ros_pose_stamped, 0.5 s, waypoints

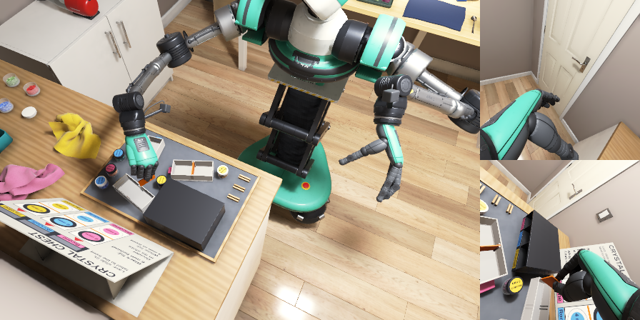R 665 -266 129, 34 -8 -94, 49 87 10, 0, tips 15 39 124, 17 52 126, 7 45 64, -10 42 58, -22 41 52. L 499 280 294, 66 -37 -65, -36 -92 17, 96, tips 15 12 123, 21 -106 124, 4 -106 125, -13 -107 122, -28 -104 102. Base. Camera 960 190 976, -47 -24 -85, -45 89 0
right_pose: {position: {x: 0.6653, y: -0.2656, z: 0.1287}, orientation: {x: 0.258, y: 0.950, z: 0.004, w: 0.176}}
right_gripper: {position: 0.0000}
right_thumb: {thumb_x: 0.0150, thumb_y: 0.0388, thumb_z: 0.1242}
right_index: {index_x: 0.0165, index_y: 0.0518, index_z: 0.1257}
right_middle: {middle_x: 0.0066, middle_y: 0.0446, middle_z: 0.0642}
right_ring: {ring_x: -0.0097, ring_y: 0.0416, ring_z: 0.0576}
right_little: {little_x: -0.0217, little_y: 0.0412, little_z: 0.0521}
left_pose: {position: {x: 0.4990, y: 0.2801, z: 0.2940}, orientation: {x: 0.898, y: -0.133, z: 0.390, w: 0.151}}
left_gripper: {position: 0.0960}
left_thumb: {thumb_x: 0.0150, thumb_y: 0.0120, thumb_z: 0.1231}
left_index: {index_x: 0.0211, index_y: -0.1057, index_z: 0.1242}
left_middle: {middle_x: 0.0040, middle_y: -0.1062, middle_z: 0.1253}
left_ring: {ring_x: -0.0126, ring_y: -0.1069, ring_z: 0.1215}
left_little: {little_x: -0.0282, little_y: -0.1044, little_z: 0.1022}
base: {forward: 0.0000, left: 0.0000, turn_left: 0.000}

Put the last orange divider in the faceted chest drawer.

right_pose: {position: {x: 0.6952, y: -0.3145, z: 0.0975}, orientation: {x: 0.143, y: 0.973, z: 0.028, w: 0.177}}
right_thumb: {thumb_x: 0.0160, thumb_y: 0.0455, thumb_z: 0.1218}
right_index: {index_x: 0.0177, index_y: 0.0452, index_z: 0.1230}
right_middle: {middle_x: 0.0066, middle_y: 0.0445, middle_z: 0.0647}
right_ring: {ring_x: -0.0099, ring_y: 0.0404, ring_z: 0.0586}
right_little: {little_x: -0.0210, little_y: 0.0404, little_z: 0.0527}
left_pose: {position: {x: 0.4990, y: 0.2802, z: 0.2942}, orientation: {x: 0.898, y: -0.133, z: 0.390, w: 0.151}}
base: {forward: 0.0000, left: 0.0003, turn_left: 0.000}
